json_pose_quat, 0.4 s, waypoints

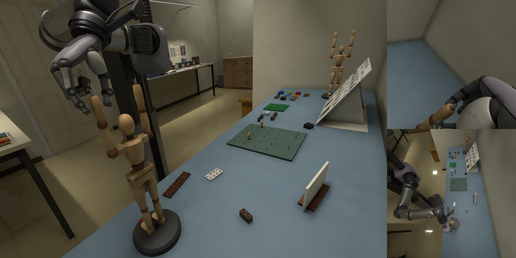R 210 -666 1079, 19 -8 -98, -34 -94 1, 14, tips 13 21 104, 13 59 105, 5 36 61, -8 34 55. Base. Camera 432 -922 1143, -22 89 -40, 98 19 -12
{"arm": {"position": [0.210, -0.666, 1.079], "rotation": [0.025, 0.980, -0.171, 0.101], "gripper": 0.014, "thumb": [0.013, 0.021, 0.104], "index": [0.013, 0.059, 0.105], "middle": [0.005, 0.036, 0.061], "ring": [-0.008, 0.034, 0.055]}, "base": [0.000, 0.000, 0.000]}

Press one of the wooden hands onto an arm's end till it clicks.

{"arm": {"position": [0.197, -0.654, 1.090], "gripper": 0.011, "thumb": [0.013, 0.023, 0.104], "index": [0.013, 0.056, 0.105], "middle": [0.005, 0.037, 0.062]}}
